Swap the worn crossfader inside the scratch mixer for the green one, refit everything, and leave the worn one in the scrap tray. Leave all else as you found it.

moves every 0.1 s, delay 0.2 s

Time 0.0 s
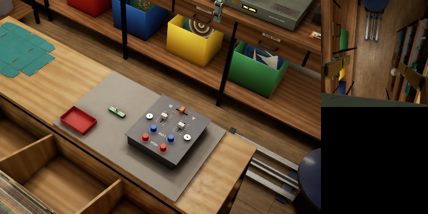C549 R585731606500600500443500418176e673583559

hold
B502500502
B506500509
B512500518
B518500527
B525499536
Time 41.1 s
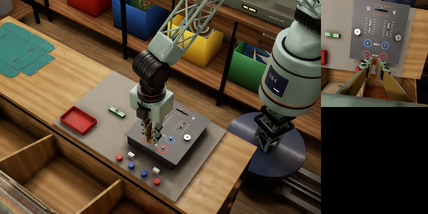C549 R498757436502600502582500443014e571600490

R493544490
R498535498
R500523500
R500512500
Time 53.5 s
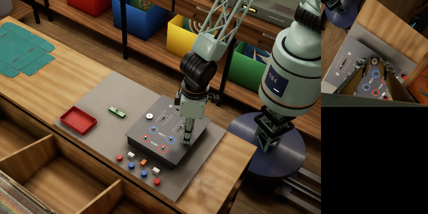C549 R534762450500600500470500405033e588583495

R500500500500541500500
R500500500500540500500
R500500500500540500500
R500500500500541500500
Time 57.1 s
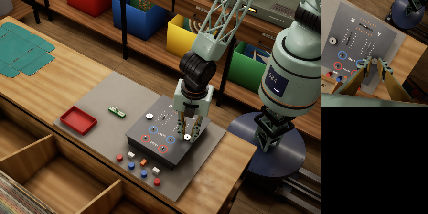C549 R534762450500600500599500489024e588583496

R500500500500460500500
R500500500500459500500
R500500500500459500500
R500500500500459500500
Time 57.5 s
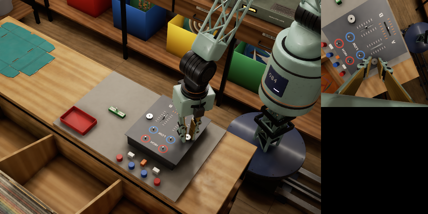C549 R534762450500600500584500555024e588583495

R500500500500460500500
R500500500500460500500
R500500500500459500500
R500500500500459500500
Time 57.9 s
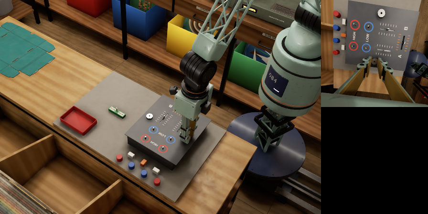C549 R534762450500600500537500593024e588583495

R500500500500460500500
R500500500500460499500
R500500500500459499500
R500500500500465500500
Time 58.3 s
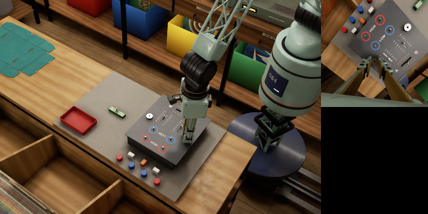C549 R534762450500600500484500599024e588583495

R500500500500482500500
R500500500500495500500
hold
hold
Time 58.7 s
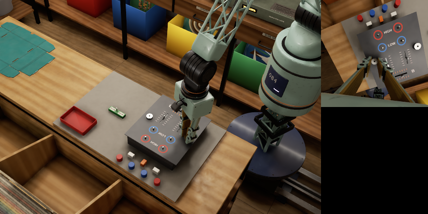C549 R534762450500600500453500589024e588583495

R500500500500517500510
R500500500500535500509
R500500500500541500500
R500500500500541500500
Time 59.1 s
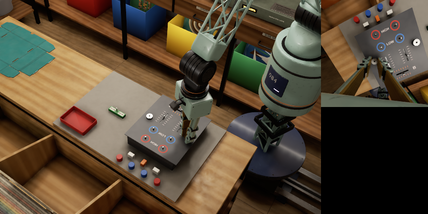C549 R534762450500600500477500597030e588583496

R500500500500541501500
R500500500500541501500
R500500500500540500500
R499500500500540500500
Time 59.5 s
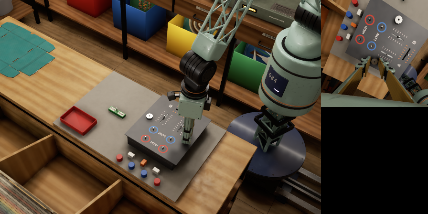C549 R534762450500600500538500592033e588583496

R500500500500541500500
R501500500500541500500
R500500500500540500500
R500500500500540500500
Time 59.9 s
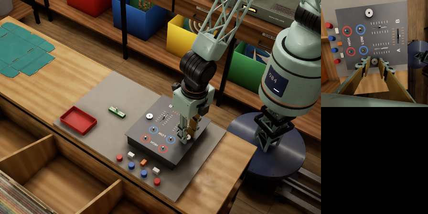C549 R534762450500600500588500547033e588583496

R500500500500541500500
R500500500500541500500
R500500500500540500500
R500500500500540500500
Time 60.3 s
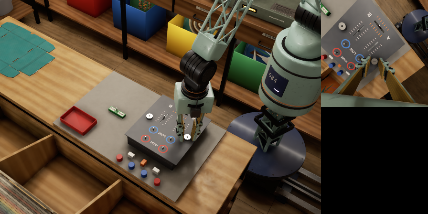C549 R534762450500600500600500495033e588583496

R500500500500541500500
R500500500500541500500
R500500500500540500500
R500500500500540500500
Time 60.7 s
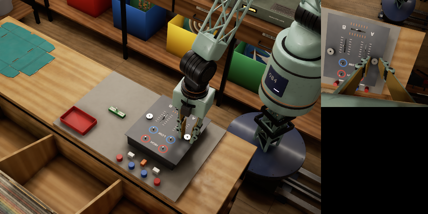C549 R534762450500600500573500432033e588583496

R500500500500541500500
R500500500500541500500
R500500500500540500500
R500500500500540500500
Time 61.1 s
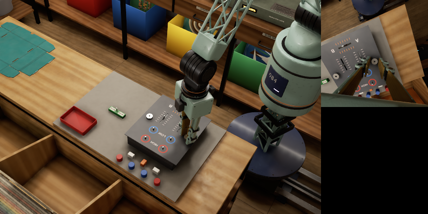C549 R534762450500600500521500402033e588583496

R500500500500541500500
R500500500500541500500
R500500500500540500500
R500500500500540500500
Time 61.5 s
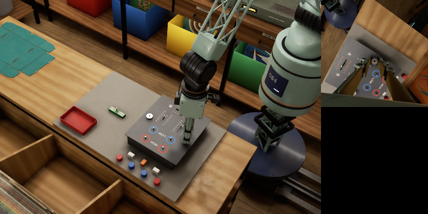C549 R534762450500600500460500408033e588583496

R500500500500541500500
R500500500500541500500
R500500500500540500500
R500500500500540500500
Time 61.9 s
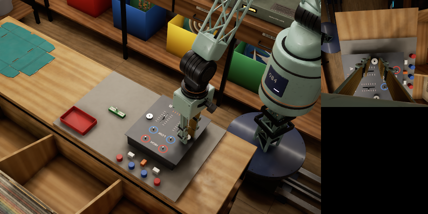C549 R534762450500600500419500442033e588583496

R500500500500541500500
R500500500500541500500
R500500500500540500500
R500500500500540500500
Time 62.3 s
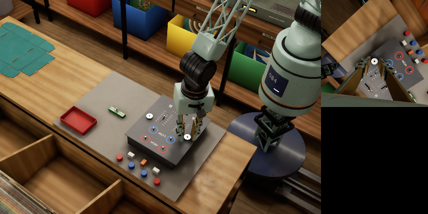C549 R534762450500600500400500507033e588583496

R500500500500541500500
R500500500500531500467
R500500500500499500500
R500500500500471500500
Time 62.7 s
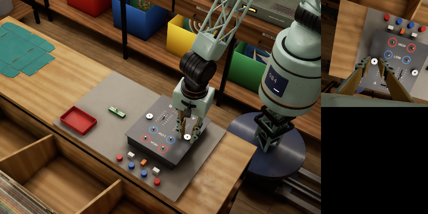C549 R534762450500600500415500553033e588583496

R500500500500460500500
R499500500500459500500
R500500500500459500500
R500500500500459500500
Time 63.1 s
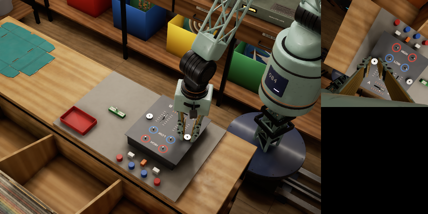C549 R534762450500600500400500504025e588583496

R500500500500460500500
R500500500500460500500
R500500500500459500500
R500500500500459500500
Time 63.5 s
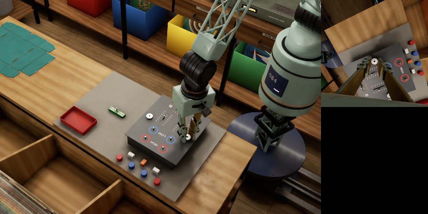C549 R534762450500600500420500439025e588583496

R500500500500460500500
R500500500500460500500
R500500500500459500500
R500500500500459500500
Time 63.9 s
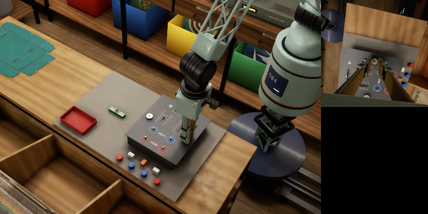C549 R534762450500600500463500407025e588583496

R500500500500460500500
R500500500500460500500
R500500500500459500500
R500500500500459500500
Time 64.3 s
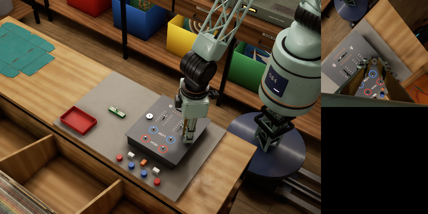C549 R534762450500600500523500403025e588583495

R500500500500459499500
R500500500500459499500
R500500500500460500500
R500500500499460500500
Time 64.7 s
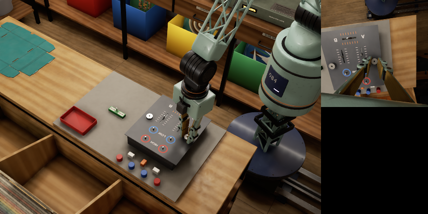C549 R534762449501600501576500435025e588583495

R500500500499459500500
R500500500500459500500
R500500500501459500500
R499500500500460500500
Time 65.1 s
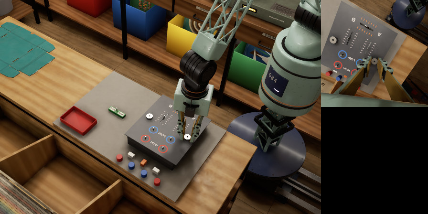C549 R534762449500600500600500498025e588583496

R500500500500460500500
R499500500500459500500
R500500500500459500500
R499500500500460500500
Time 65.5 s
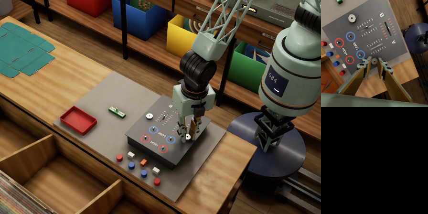C549 R534762449500600500587500549025e588583496

R499500500500460500500
R499500500500459500500
R499500500500459500500
R499500500500459500500
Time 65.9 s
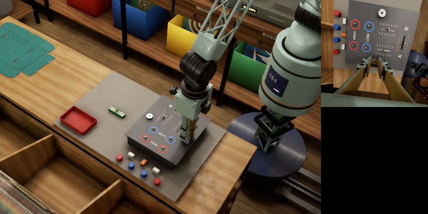C549 R534762450501600500535500594025e588583496

R499500500500459501500
R499500500500460500500
R499500500500460500500
R499500500500467500500
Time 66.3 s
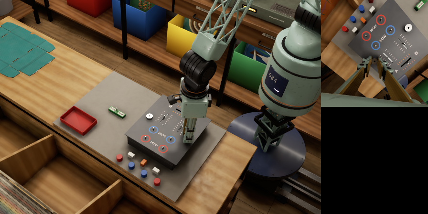C549 R534762450500600500482500598025e588583496

R499500500500483501500
hold
hold
R500500500500500500500
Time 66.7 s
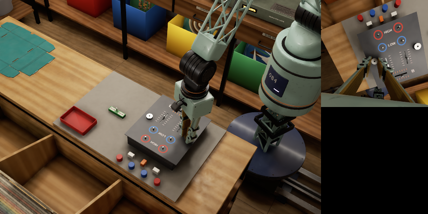C549 R534762450501600500453500588025e588583496

hold
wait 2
R500500500500516500510
R499500500500531501508
R499500500500537501500
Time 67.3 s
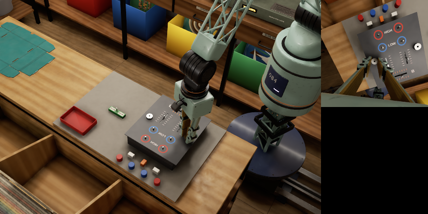C549 R534762450500600500468500595025e588583496

R500500500500539500500
R500500500500540500500
R500500500500541500500
R500500500500541500500
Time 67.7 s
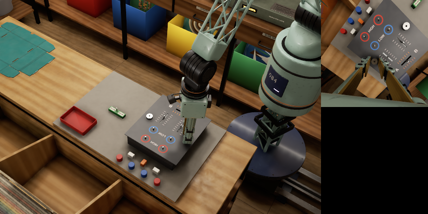C549 R534762450500600500518500598033e588583496

R500500500500540500500
R500500500500540500500
R500500500500541500500
R500500500500541500500
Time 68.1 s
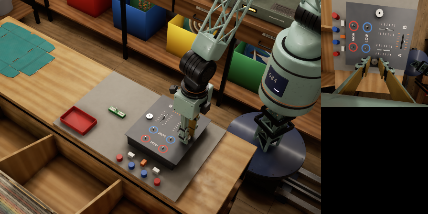C549 R534762450500600500577500564033e588583496

R500500500500541500500
R500500500500540500500
R500500500500540500500
R500500500500540500500
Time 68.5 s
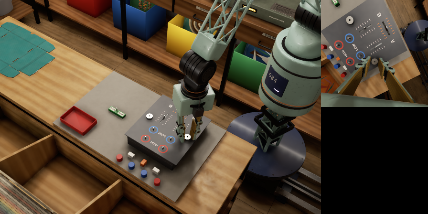C549 R534762450500600500600500508033e588583496

R500500500500541500500
R500500500500541500500
R500500500500540500500
R500500500500540500500
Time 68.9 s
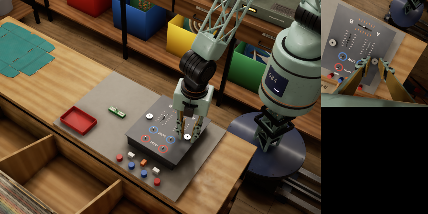C549 R534762450500600500586500448033e588583496

R500500500501541500500
R500500500501541500500
R500500499500540500500
R500500500500540500500
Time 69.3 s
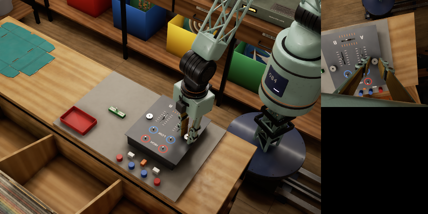C549 R534762450500600501540500408033e588583496

R500500500500541500500
R500500500500541500500
R501500501500540500500
R500500500500540500500
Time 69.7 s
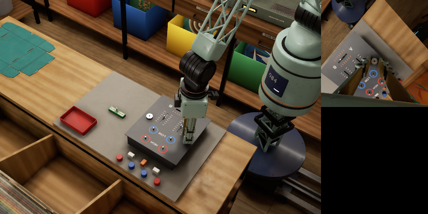C549 R534761450500600500479500402033e588583496

R500500500500541500500
R500500500500541500500
R500500500500540500500
R500500500500540500500
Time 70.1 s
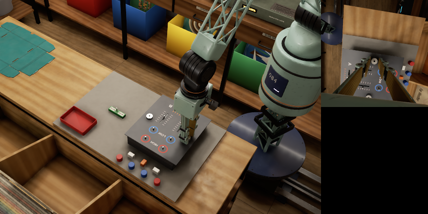C549 R534762450500600500432500427033e588583496

R500500500500541500500
R500500500500541501500
R500500500500540501500
R500500500500540500500
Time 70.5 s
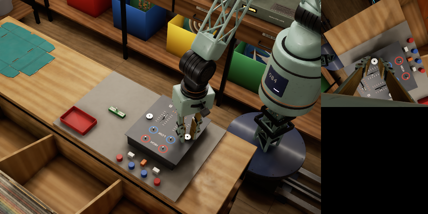C549 R534762450500600500401500487033e588583496

R500500500500540500500
R500500500500541500500
R500500500500537500467
R500500500500510500500
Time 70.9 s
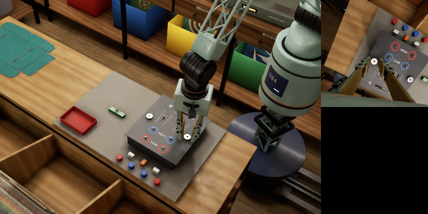C549 R534762450500600500411500546033e588582496

R500500500500478500500
R500499500500461500500
R499499500500458500500
R500499500500459500500
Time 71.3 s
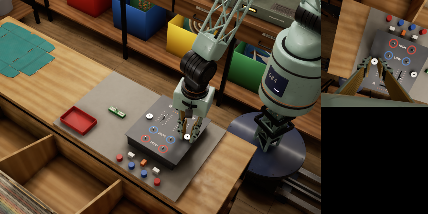C549 R534762450500600500401500517024e588583496

R500499500500459500500
R500499500500459500500
R499499500500459500500
R499499500500459500500
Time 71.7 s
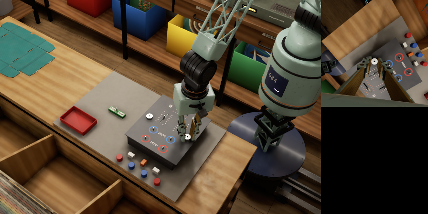C549 R534762450500600500407500464024e588582496

R500499500500460500500
R500499500500460500500
R500498500500460500500
R500498500500459500500
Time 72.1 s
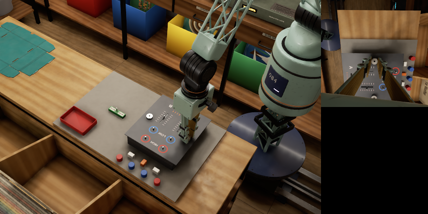C549 R534762450500600500445500416024e588582496

R500498500500459500500
R500498500500460500500
R500498500500460500500
R500498500500459500500
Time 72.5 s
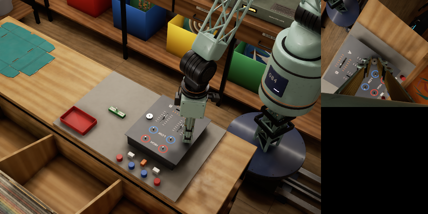C549 R534762450500600500511500401024e588582496

R500498500500459500500
R500498500500460500500
R500498500500460500500
R500498500500459500500
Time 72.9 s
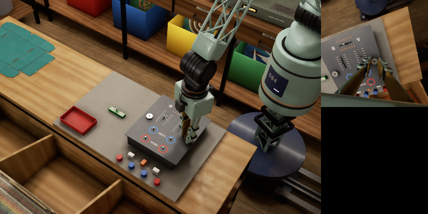C549 R534762450500600500560500420024e588582496

R500498500500459500500
R500498500500460500500
R500498500500460500500
R499497500500459500500
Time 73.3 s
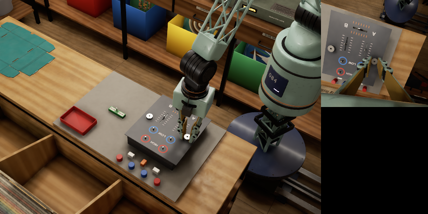C549 R534762450500600500595500470024e588582496

R499497500500459500500
R500497500500460500500
R500497500500460500500
R499497500500459500500
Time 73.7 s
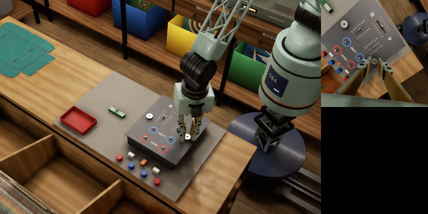C549 R534761450500600500595500530024e588582496

R499497500500459500500
R499497500500460500500
R499497500500460500500
R499497500500459500500
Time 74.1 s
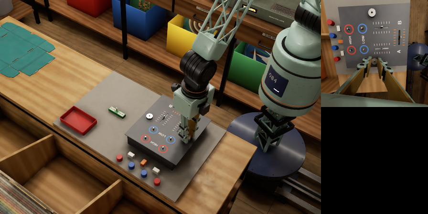C549 R534761450500600500560500580024e588582496

R499497500500459500500
R499497500500459500500
R499497500500460500500
R499497500500460500500
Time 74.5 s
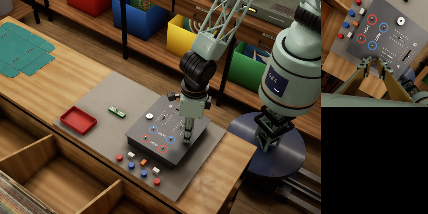C549 R534761450500600500502500600024e588582496

R499496500500463500500
R499496500500478501500
R499496500500493501500
hold
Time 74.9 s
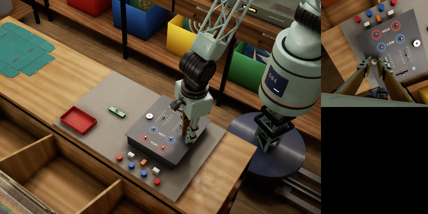C549 R534761450500600500455500589024e588582496

hold
R500500500500500500500
hold
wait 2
R500499500500517500510
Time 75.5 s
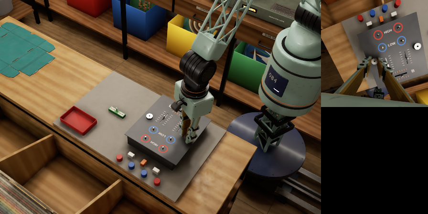C549 R534761450500600500454500589024e588583496

R500498500500532500509
R499497500500538500500
R500499501500539500500
R500500500500540500500
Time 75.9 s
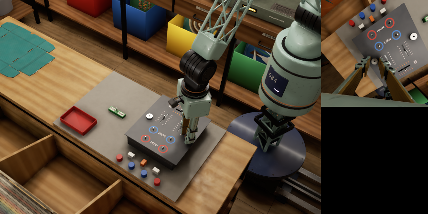C549 R534761450500600500490500599034e588582496

R500500500500541500500
R500500500500541500500
R500500500501540500500
R500500500501540500500
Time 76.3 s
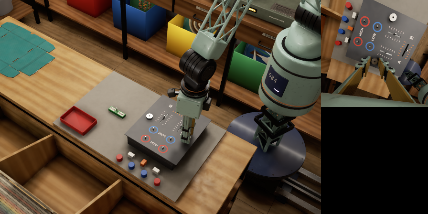C549 R534761450500600500549500587033e588582496

R500501500500540500500
R501501500500540500500
R501500500500540500500
R500500500500541500500
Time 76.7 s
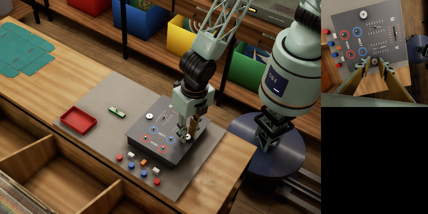C549 R534761450500600500590500543033e588582496

R500500500500541500500
R500500500500540500500
R500500500500540500500
R500500500500540500500
